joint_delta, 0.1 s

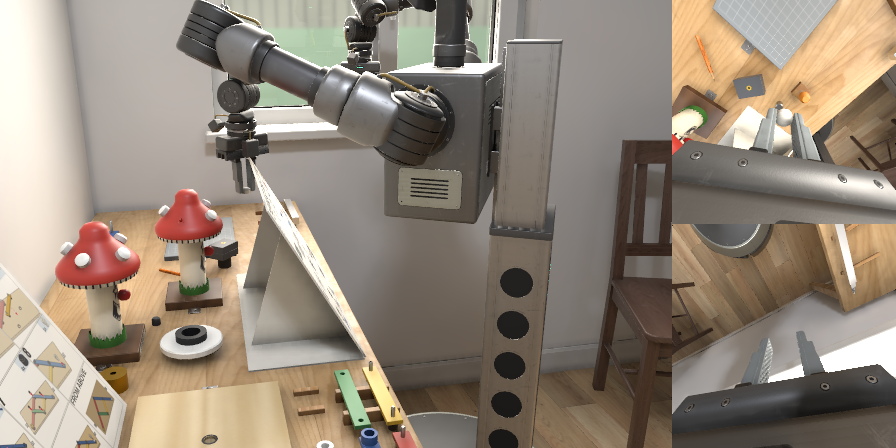R joints -9 134 18 118 -71 40 -151, 379 -457 313, 0 0 -100, 96 29 0, 33. L joints 115 7 -107 99 -70 21 -28, 497 41 179, 1 -5 -100, -51 -86 4, 21. Torso joints 626. Camera -170 1272 518, 33 -90 -30, -94 -34 -1

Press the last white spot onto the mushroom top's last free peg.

R499500500501501499501500 L515580510480500513590479
